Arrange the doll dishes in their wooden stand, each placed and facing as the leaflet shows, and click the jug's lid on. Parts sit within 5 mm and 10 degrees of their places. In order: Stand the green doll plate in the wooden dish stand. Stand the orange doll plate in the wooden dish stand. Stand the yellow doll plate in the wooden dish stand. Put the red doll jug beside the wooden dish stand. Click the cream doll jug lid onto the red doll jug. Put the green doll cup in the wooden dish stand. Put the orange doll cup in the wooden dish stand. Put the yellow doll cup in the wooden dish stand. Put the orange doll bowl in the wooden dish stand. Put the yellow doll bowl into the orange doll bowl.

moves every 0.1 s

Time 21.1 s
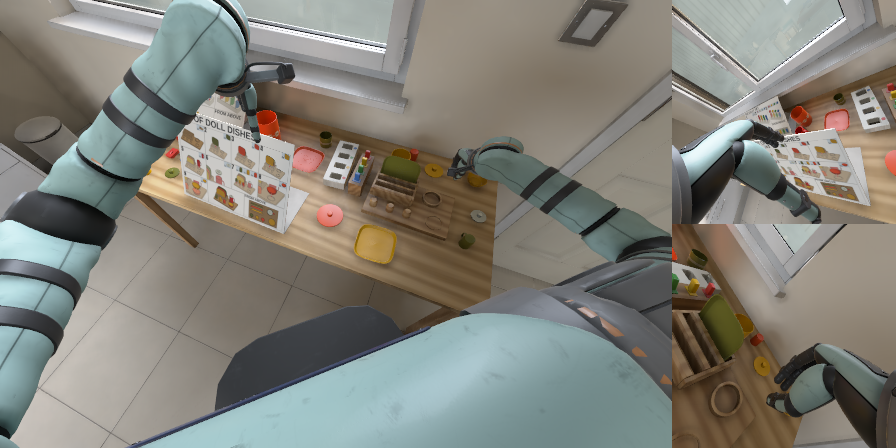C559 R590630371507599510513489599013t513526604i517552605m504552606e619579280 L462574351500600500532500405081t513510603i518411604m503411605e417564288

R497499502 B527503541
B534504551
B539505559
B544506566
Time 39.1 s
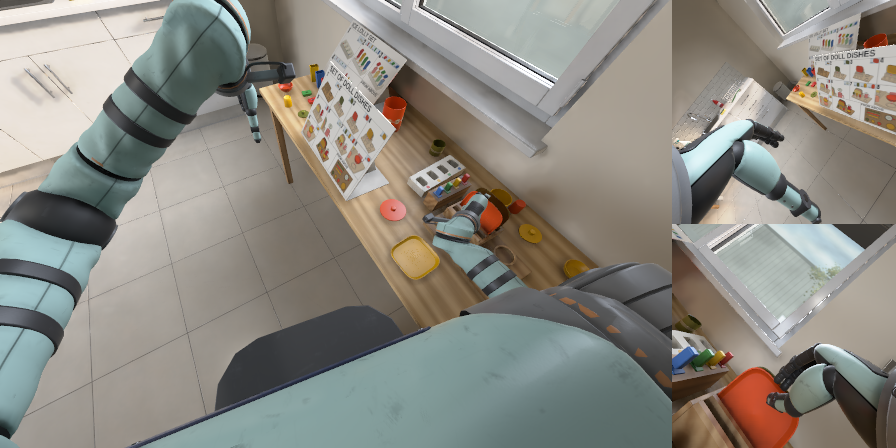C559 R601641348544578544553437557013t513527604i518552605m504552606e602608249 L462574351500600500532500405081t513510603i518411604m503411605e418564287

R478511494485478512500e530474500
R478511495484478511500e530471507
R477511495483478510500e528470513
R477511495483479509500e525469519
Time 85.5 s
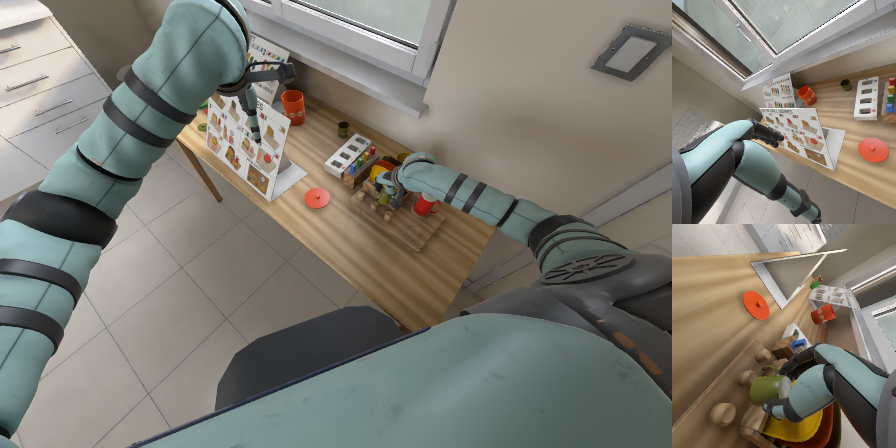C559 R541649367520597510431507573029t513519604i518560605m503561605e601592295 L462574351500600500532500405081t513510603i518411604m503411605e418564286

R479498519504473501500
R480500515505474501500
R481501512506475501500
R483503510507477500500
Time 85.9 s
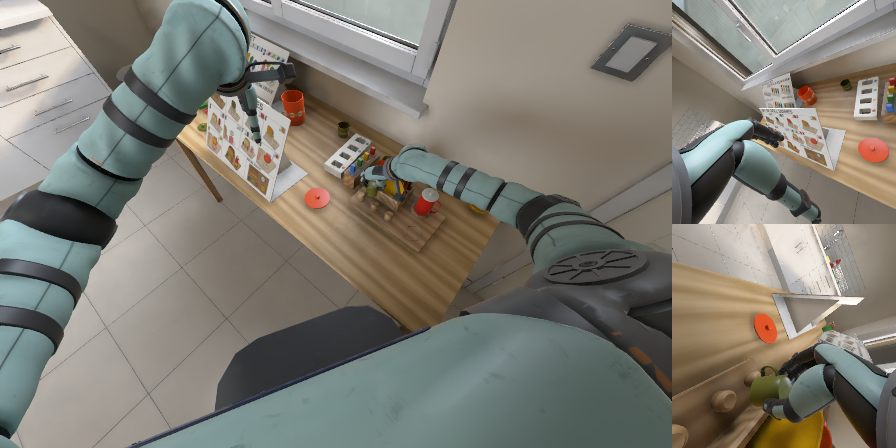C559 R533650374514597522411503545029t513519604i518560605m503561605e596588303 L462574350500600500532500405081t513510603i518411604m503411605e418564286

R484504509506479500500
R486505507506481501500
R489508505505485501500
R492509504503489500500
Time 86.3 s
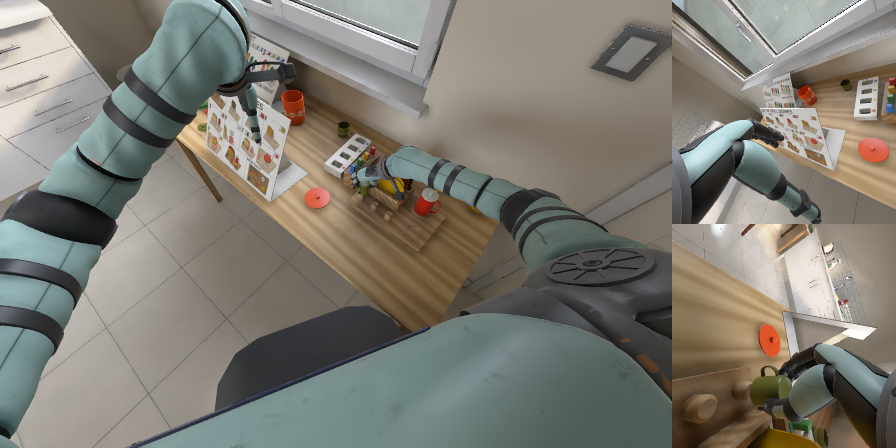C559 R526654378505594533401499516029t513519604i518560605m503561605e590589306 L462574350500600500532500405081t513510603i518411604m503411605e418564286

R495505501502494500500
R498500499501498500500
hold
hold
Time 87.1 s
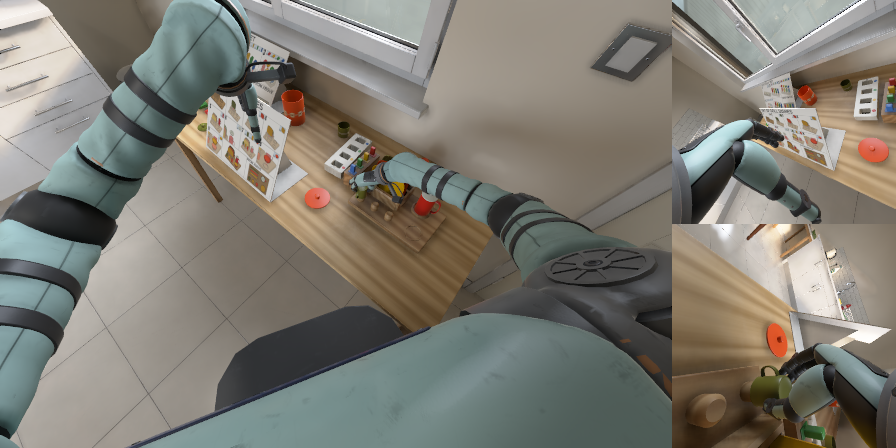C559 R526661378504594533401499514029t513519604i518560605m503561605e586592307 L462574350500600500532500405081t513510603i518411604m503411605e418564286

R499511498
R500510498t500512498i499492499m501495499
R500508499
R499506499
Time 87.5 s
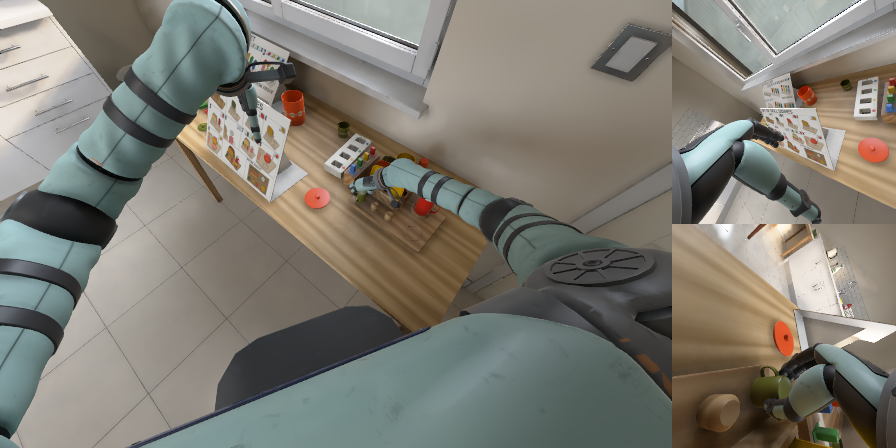C559 R526666378504594533401499514029t512519605i517560605m504561605e583594306 L462574350500600500532500405081t513510603i518411604m503411605e418564286

hold
R500499498
R500499498
hold
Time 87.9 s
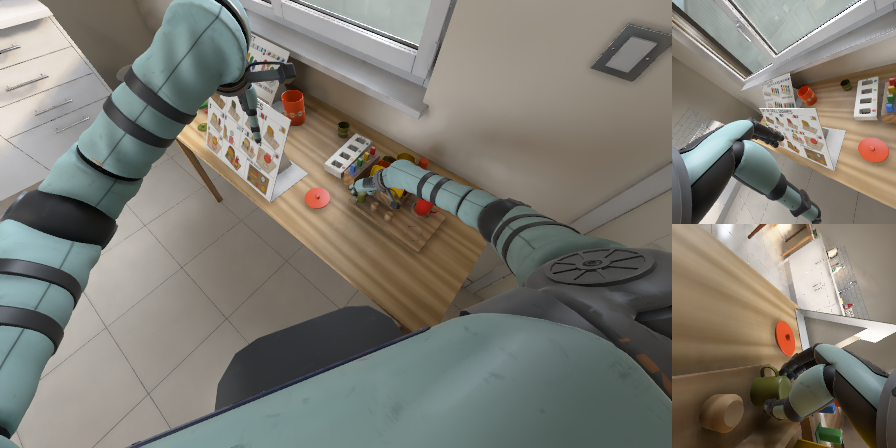C559 R526666378504594533401499514029t512519605i517560605m504561605e582595306 L462574350500600500532500405081t513510603i518411604m503411605e418564286

Rt501509498i500495499m500497499
Rt500503500i500498500m500499500
Rt500499500i500501500m500501500
Rt500499500i500501500m500501500
Rt500498500i500502500m500502500
Rt500498500i500503500m500503500
R499498499t500494500i500506500m500506500
Rt501495500i500504500m500504500
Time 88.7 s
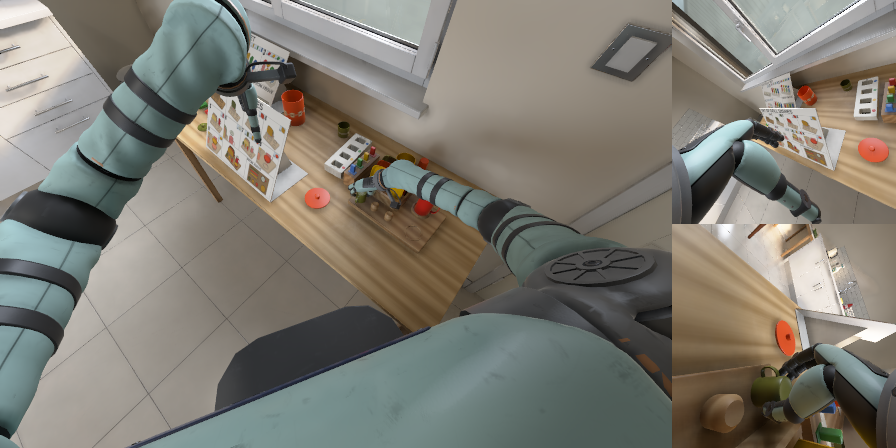C559 R526667378504594533401499514038t512514605i518564606m504565605e582595306 L462574350500600500532500405081t513510603i518411604m503411605e418564286

Rt501497500m500502500
hold
R500496499
R500488499
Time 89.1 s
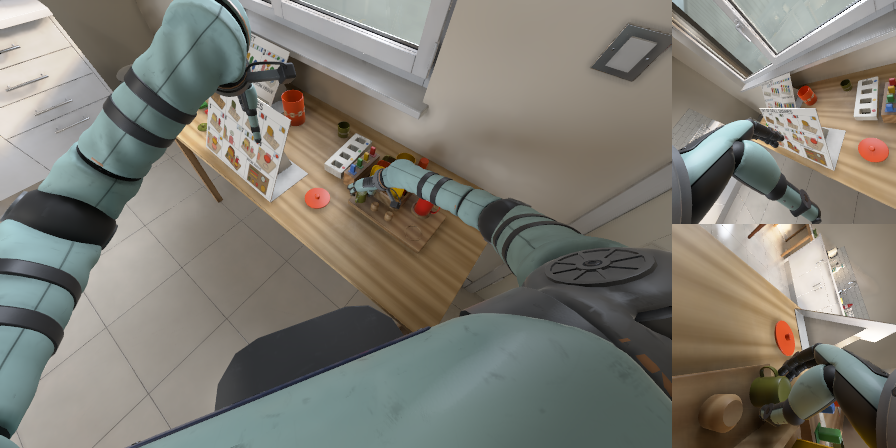C559 R526666378504594533401499515043t513512605i518566606m504567606e582595306 L462574350500600500532500405081t513510603i518411604m503411605e418564286

R499480499
R499473498
R500467498
R502457499501501500500
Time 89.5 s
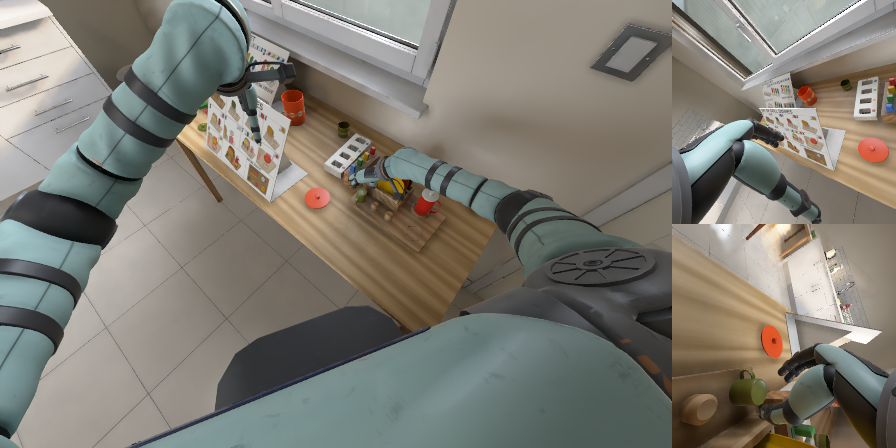C559 R526656378505594534401500515043t513512605i518566606m504567606e588590307 L462574350500600500532500405081t513510603i518411604m503411605e418564286

R505449499502501499500
R509445497503503499500
R515445496505505499500
R524452495509507497500
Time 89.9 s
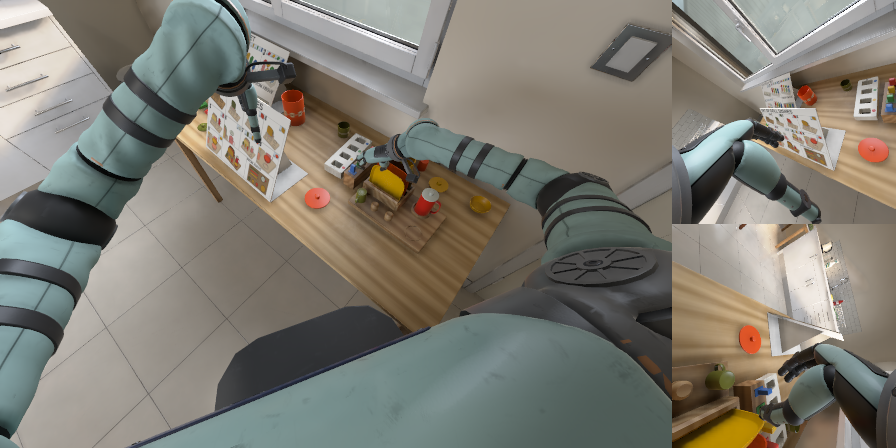C559 R532630378509591540402500521043t513512605i518566606m504567606e600578306 L462574350500600500532500405081t513510603i518411604m503411605e418564286

R532460494512509496500
R538472493514512495500
R542483491514515493500
R545490489513518493500
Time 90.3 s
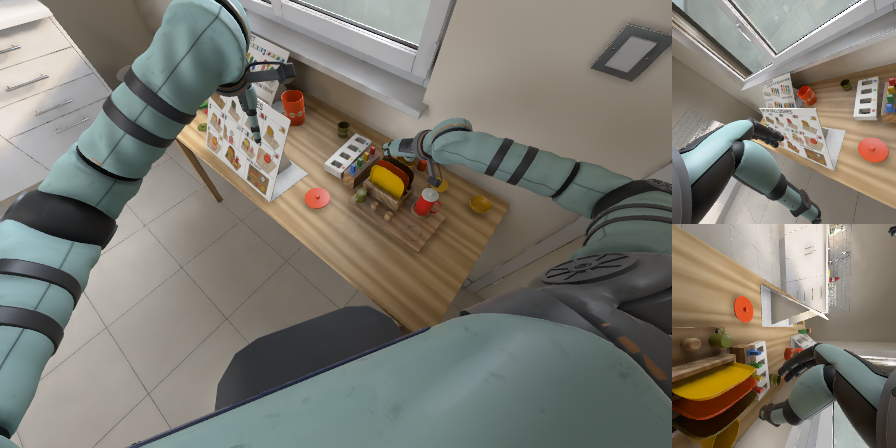C559 R550620375526580554408503540043t513512605i518566606m504567606e613571297 L462574350500600500532500405081t513510603i518411604m503411605e418564287

R545492487512521494500t500498500i500503500m500502500e517511467
R543493485511524495500t500496500i500504500m500504500
R540495483509525496500
R535497484506524496500
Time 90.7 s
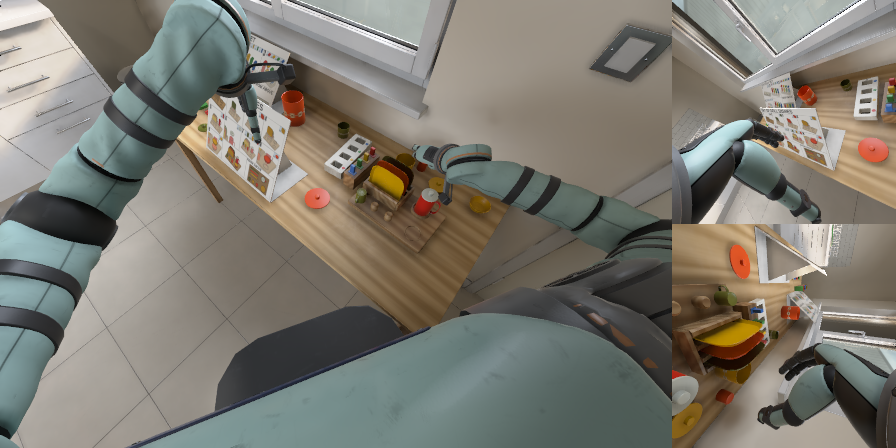C559 R569617369549571551428500569050t513508605i518570606m504570605e619576283 L462574351500600500532500405081t513510603i518411604m503411605e418565287

R529498485504522497500
R521498488503517498500
R514498492502512499500
R507499495501506499500
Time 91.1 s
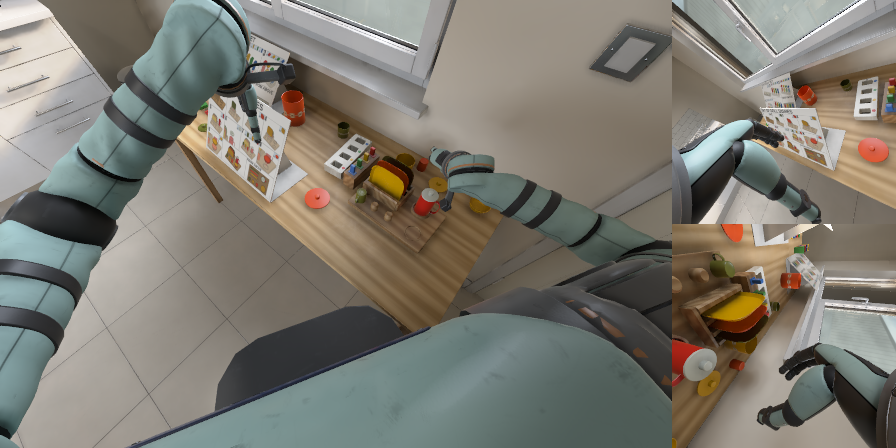C559 R577617364560568542445498583050t513508605i518570606m504571605e619581278 L462574351500600500532500405081t513510603i518411604m503411605e418564287

R502499497501502499500
hold
hold
B500500501
B505500509
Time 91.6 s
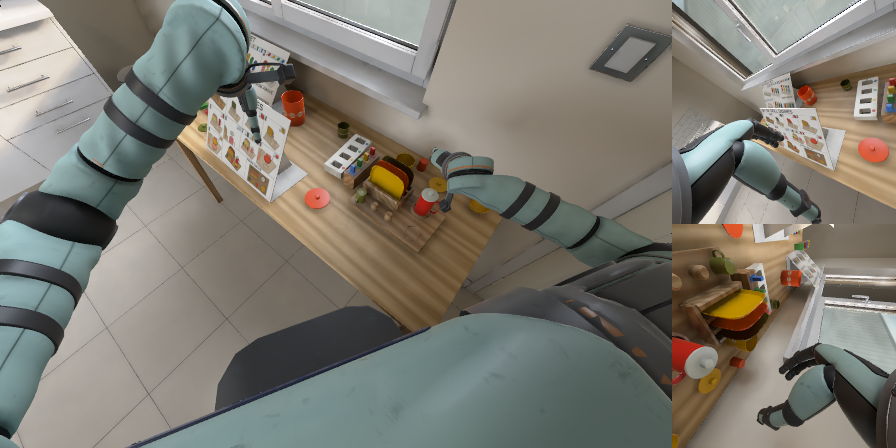C559 R578617364561567542445498584050t513508605i518570606m504571605e618582277 L462574351500600500532500405081t513510603i518411604m503411605e418564287

R500498499 B513500524
B521501541
B527501554
B532501561
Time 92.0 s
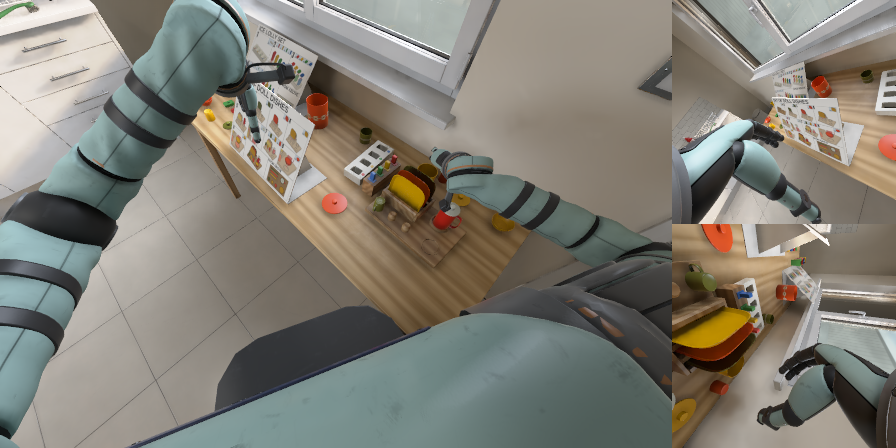C559 R577617365561567542445498584050t513508605i518570606m504571605e617582279 L462574351500600500532500405081t513510603i518411604m503411605e417565288

B534502564
B532502563
B528501555
B522501543
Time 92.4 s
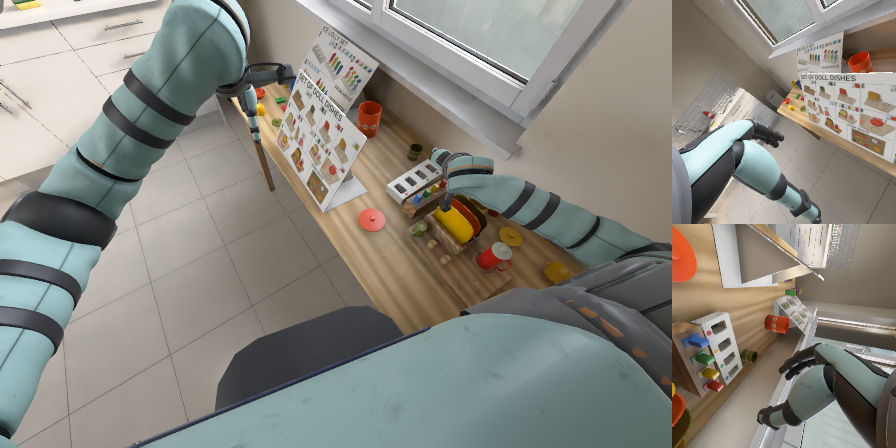C560 R578617363561567541445498584050t513508605i518570606m504571605e619582276 L462575350500600499532499405081t513510603i518411604m503411605e418564285

B514501528
hold
hold
hold
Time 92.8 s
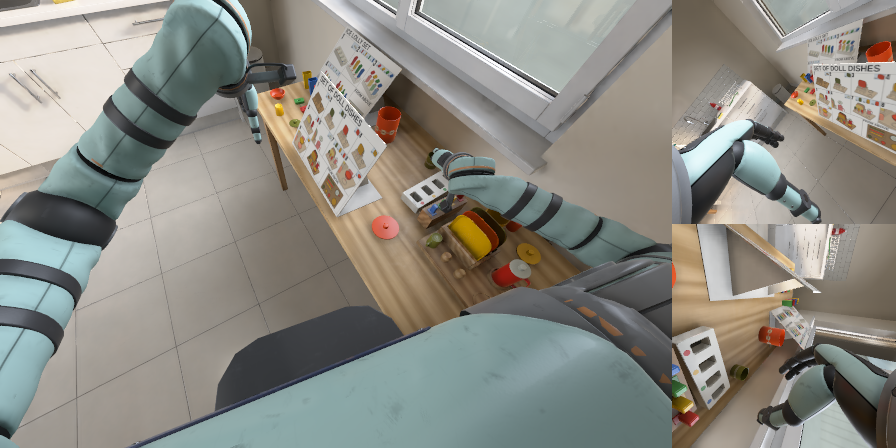C559 R578617363561567541445498584050t513508605i518570606m504571605e620582275 L463574350500600500532500405081t513510603i518411604m503411605e419564285

hold
hold
hold
hold
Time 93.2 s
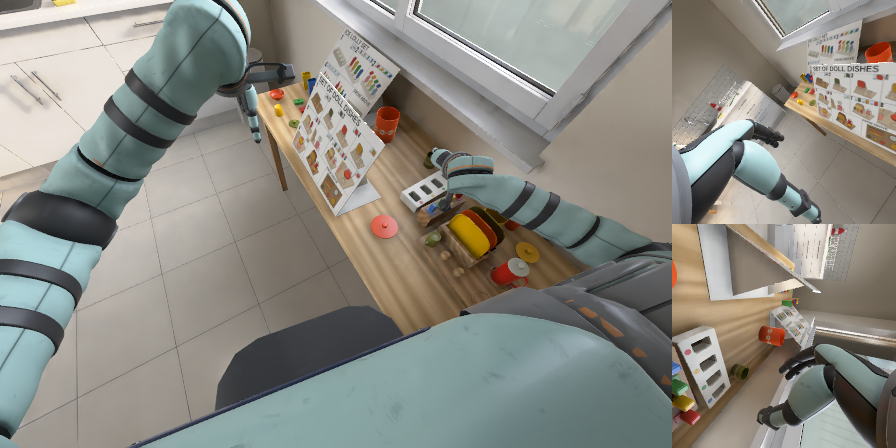C559 R578617364561567542445498584050t513508605i518570606m504571605e618582277 L462574351500600500532500405081t513510603i518411604m503411605e418564286

hold
hold
hold
R499499499 L499500499
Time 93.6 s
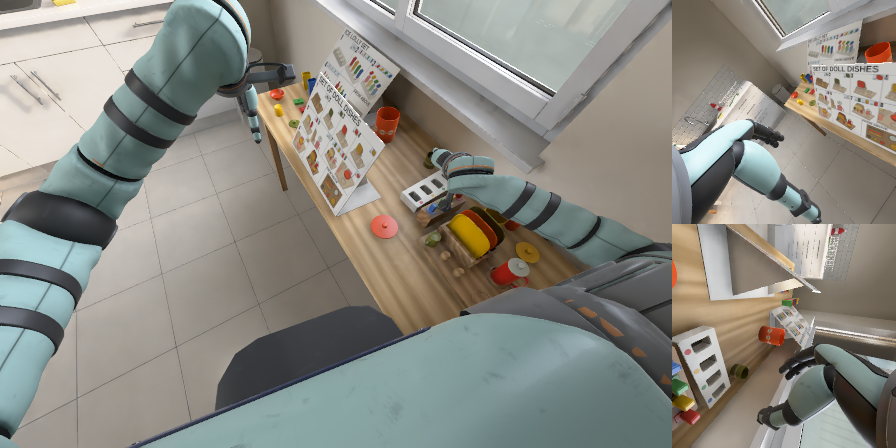C559 R578617364561567542445498584050t513508605i518570606m504571605e618582277 L462574351500600500532500405081t513510603i518411604m503411605e418564287

R499505499e496515497 L499505500e495498501
R499513499e493532494 L499514499e488499503
R499521499e491541493 L499521499e486503505
R499524500e490542493 L499524499e486503505
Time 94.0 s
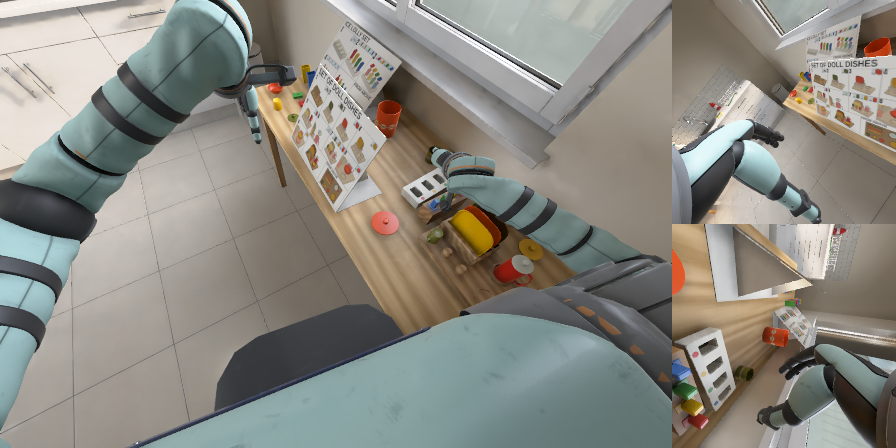C560 R578618362561568541445498584050t513508605i518570606m504571605e616588273 L463575349500600500532500405081t513510603i518411604m503411605e414559286

R499523499e490539493 L499523499e487501504
R500520498e491534495 L499519498e489500505
R500516498e492533496 L500515498e490497505
R499510498e491533497 L500510497e491492505
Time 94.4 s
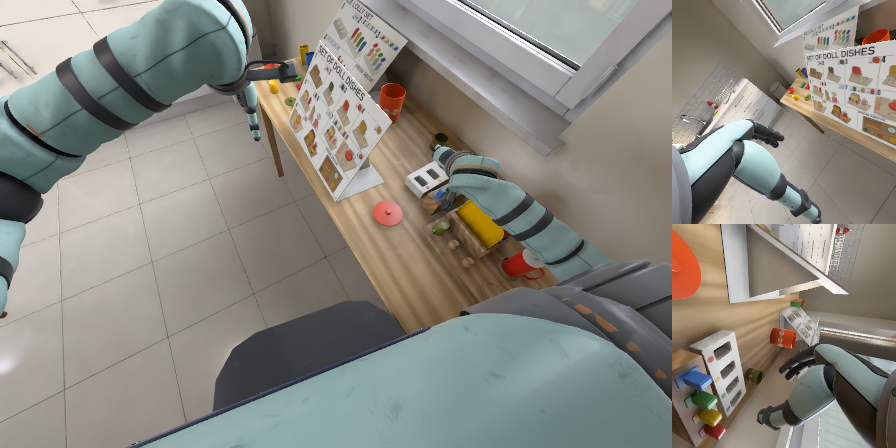C562 R580618358561568541445498584050t513508605i518570606m504571605e614593266 L464575345500600500532500405081t513510603i518411604m503411605e410549284

Re491525498 Le493485503
R500498499 L499497498
hold
hold
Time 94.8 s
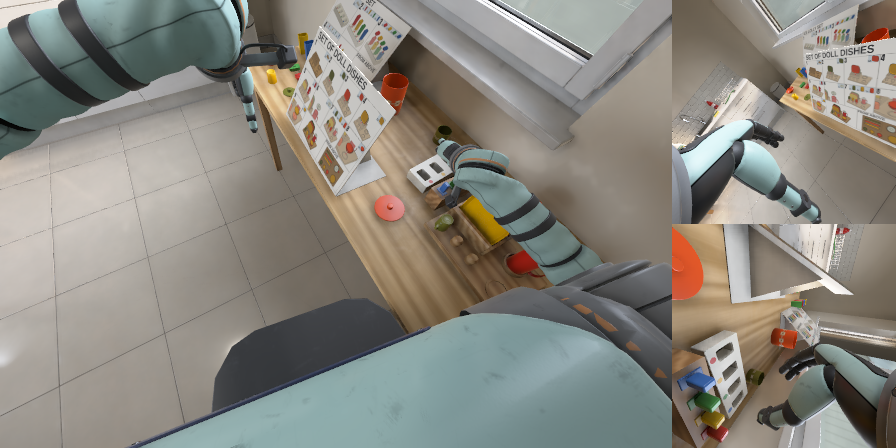C563 R581615356561567542445498584050t513508605i518570606m504571605e613596263 L465572343500600500532500405081t513510603i518411604m503411605e409541283

hold
R504490500499502501500
R511482502497504502500
R522485503494507505500
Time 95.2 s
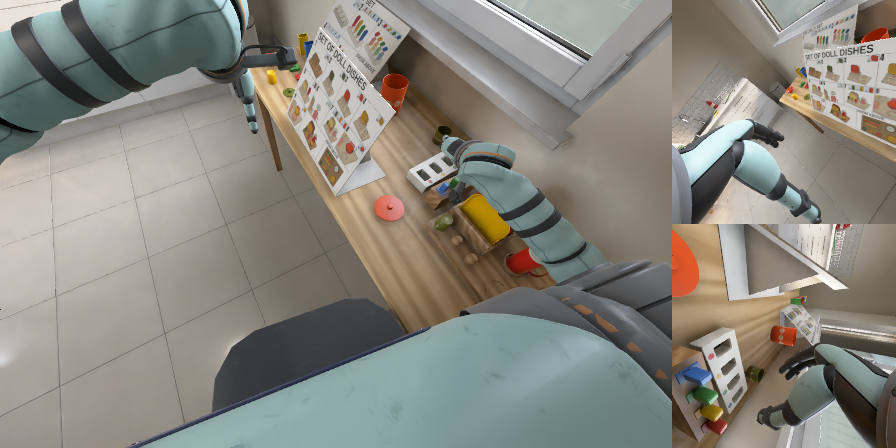C563 R583611357561569538448499585050t513508605i518570606m504571605e614594265 L465572343500600500532500405081t513510603i518411604m503411605e409541283

R534493504491511507500
R545503505489516510500
R552510504488518512500
R555512498490520513500
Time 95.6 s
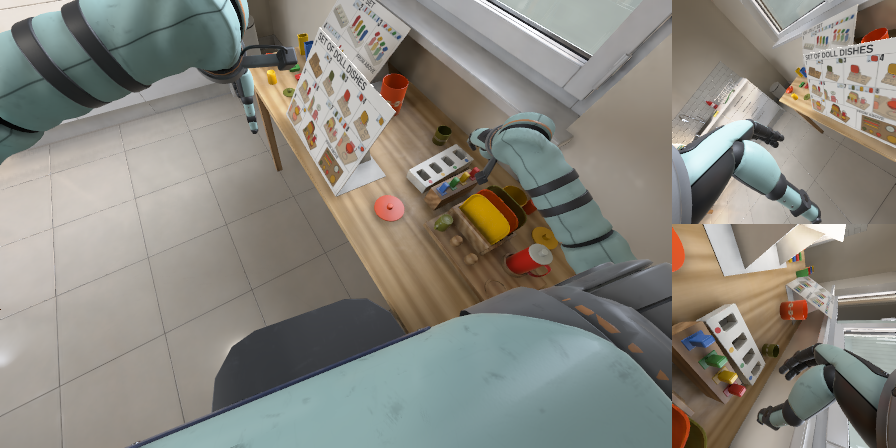C563 R602613358555582513467507594050t513508605i518570606m504571605e616590266 L465572343500600500532500405081t513510603i518411604m503411605e409541283

R555513492492521513500
R554514486495521512500
R553515481497522512500e501503487
R553517480498522513500
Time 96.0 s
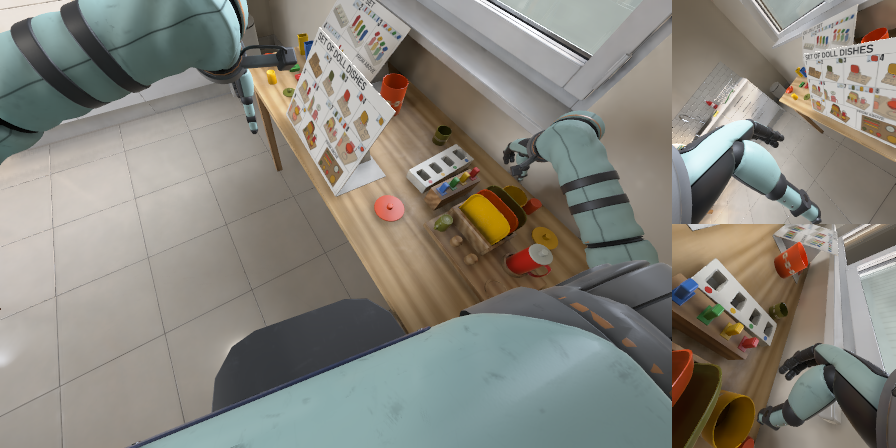C563 R625620352537592490497512599050t513508605i518570606m504571605e618589262 L465572343500600500532500405081t513510603i518411604m503411605e408541283

R553519483498521513500
R552520489497520514500
R550521495497519515500
R544522499497516514500
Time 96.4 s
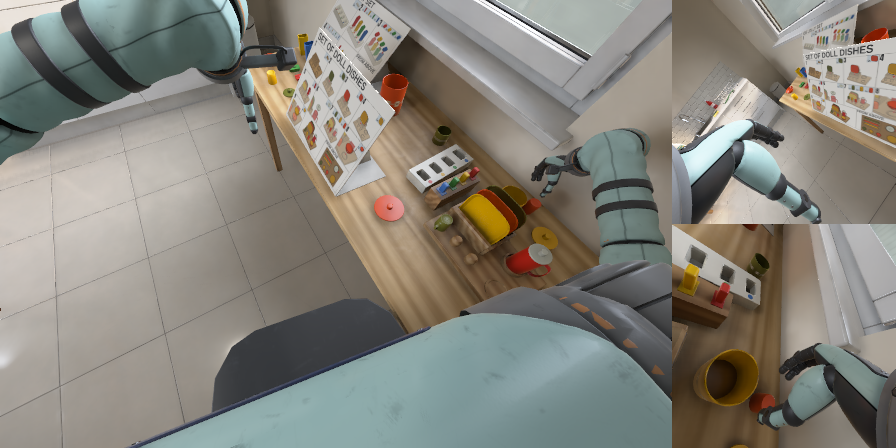C563 R648630348509597478523519595050t513508605i518570606m504571605e618588265 L465572343500600500532500405081t513510603i518411604m503411605e408541283

R535521501498512512500
R524521500499508509500
R514518499499505505500
R506510499
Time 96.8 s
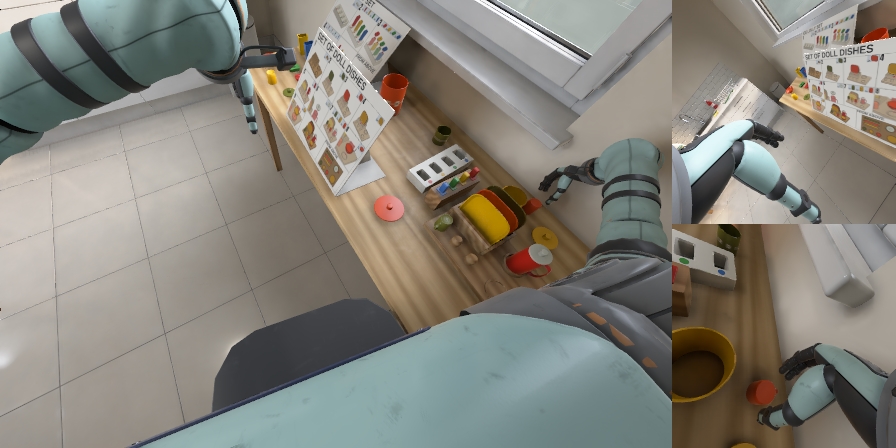C563 R658639348491597476532526591050t513508605i518570606m504571605e616585276 L465572343500600500532500405081t513510603i518411604m503411605e408541283

R501503499
hold
hold
hold
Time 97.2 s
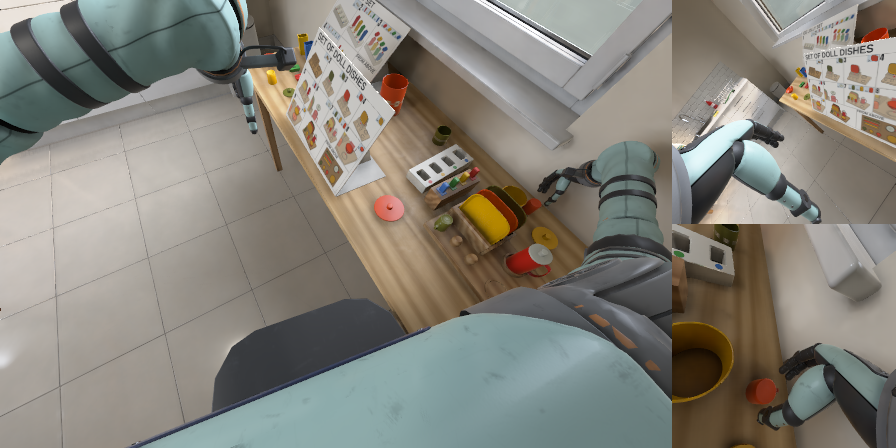C563 R659641348491597475533526591050t513508605i518570606m504571605e616585277 L465572343500600500532500405081t513510603i518411604m503411605e408541283

R499506499
R499515499t500501500i500499500m500498500
R498517499t500502500i500498500m500499500
R498515499t500507499i500495499m500497499
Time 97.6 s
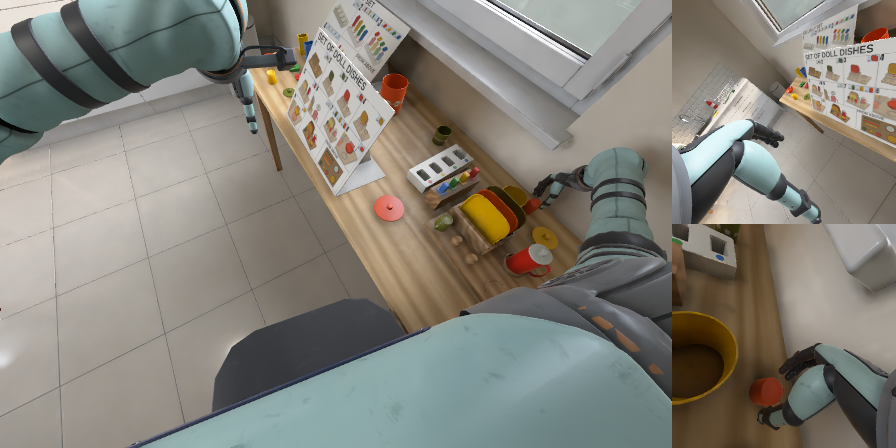C563 R659647348491596475533526591049t513508605i518570606m504570606e614586279 L465572343500600500532500405081t513510603i518411604m503411605e408541283

R499513499t500503500i500498500m500498500
R499510499t500503500i500497500m500497500
R499505499t500499500i500501500m500499500
hold
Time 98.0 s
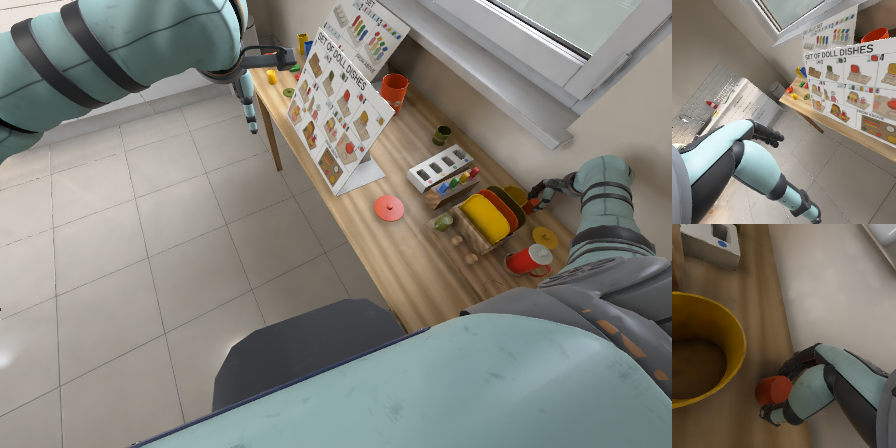C563 R659652348491596475533526591042t513512605i518566605m504567605e613586282 L465572343500600500532500405081t513510603i518411604m503411605e408541283

R499498498
Rt500503500i500497500m500497500
Rt500509500i500491500m500492500
Rt500503500i500496500m500496500
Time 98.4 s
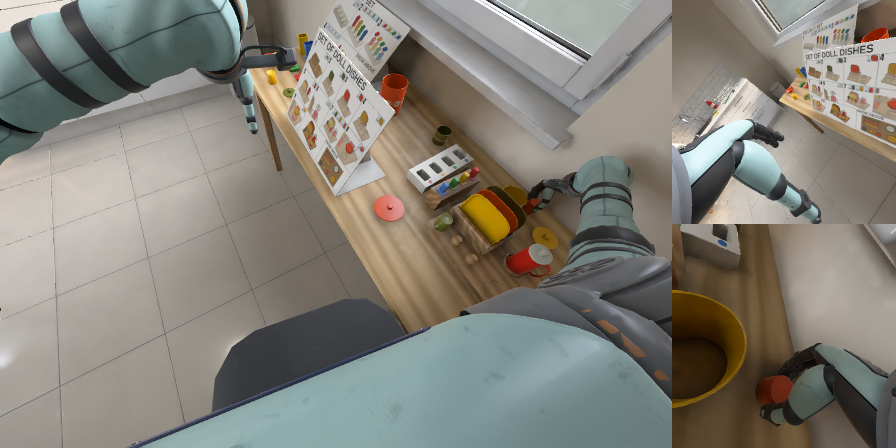C563 R659652348491597475533526591040t513513605i518566605m504566605e613586281 L465572343500600500532500405081t513510603i518411604m503411605e408541283

Rt500505499i500497500
Rt501509498i500496499m500498499
Rt501512498i500493499m500497499
hold
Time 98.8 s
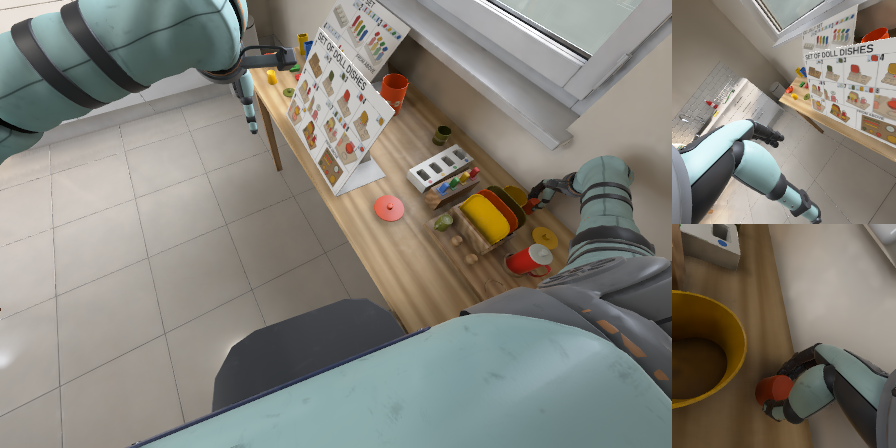C563 R659652348491597475533526591032t513518604i518562605m504562605e613586281 L465572343500600500532500405081t513510603i518411604m503411605e408541283

Rt500511498i500492499m500495499
hold
hold
R499487499501500500500t501511498m500495499
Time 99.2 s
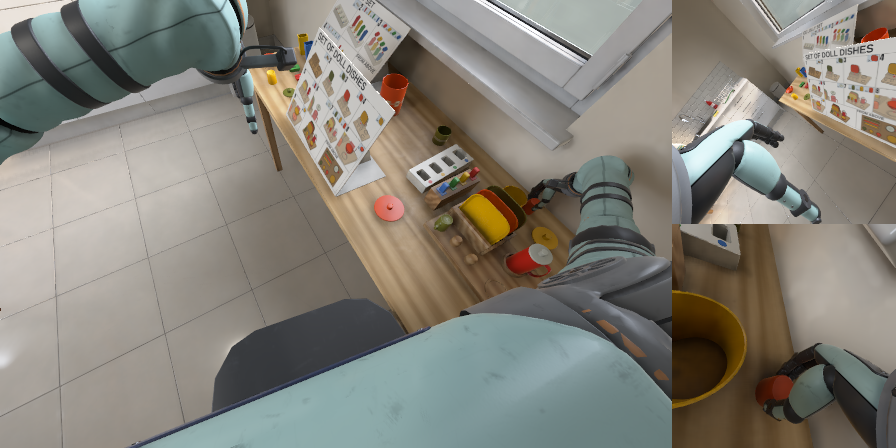C563 R659652348491597475533526591030t513519604i518561605m504562605e613586281 L465572343500600500532500405081t513510603i518411604m503411605e408541283

R499474498501499500500
R498464495500497500500
R496458492499494501500
R491458484498486502500
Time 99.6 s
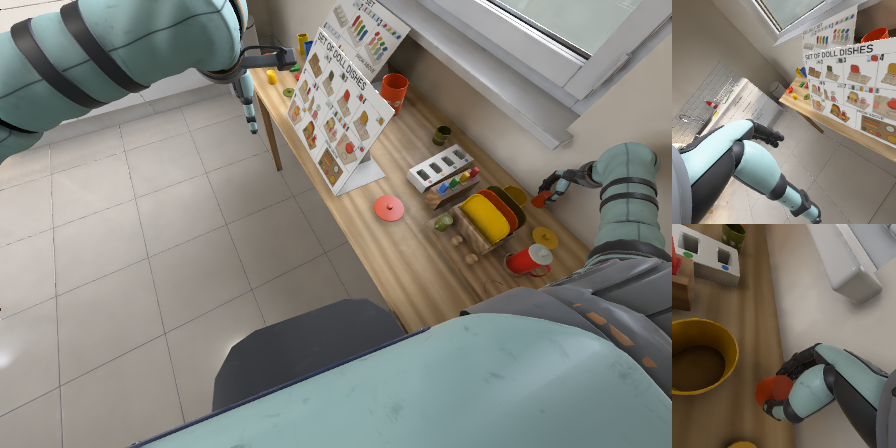C563 R658639346493597475529526592030t513519604i518561605m503562605e617585274 L465572343500600500532500405081t513510603i518411604m503411605e408541283

R487462476496477502500
R485472472495473502500
R484481470495472502500
R485486470495472501500e505499482
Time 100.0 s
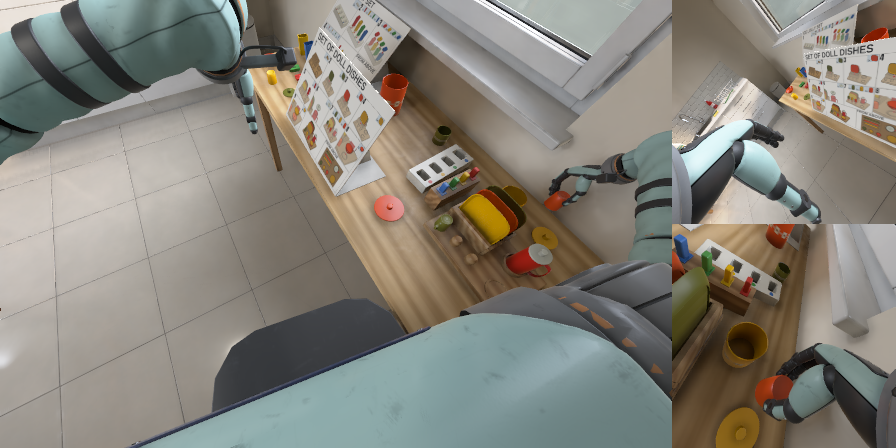C563 R653626335502595468492532595030t513519604i518561605m503562605e622583263 L465572343500600500532500405081t513510603i518411604m503411605e408541283

R485489470495471500500e504499483
R485490470495471500500e504497482
R486490470496472499500
R487491469497472499500
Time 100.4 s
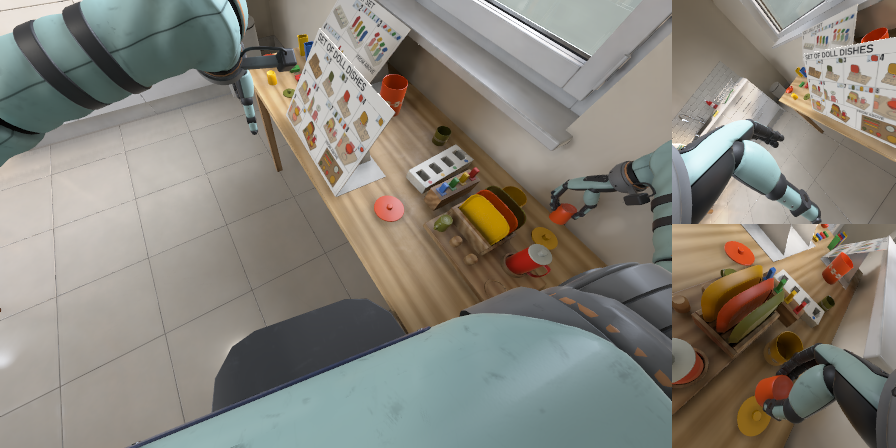C563 R647622323519593467455538581030t513519604i518561605m503562605e624582253 L465572343500600500532500405081t513510603i518411604m503411605e408541283

R487491469497471499500
R487492470497471498500
R487492469498471498500e500499477
R487492469499472499500
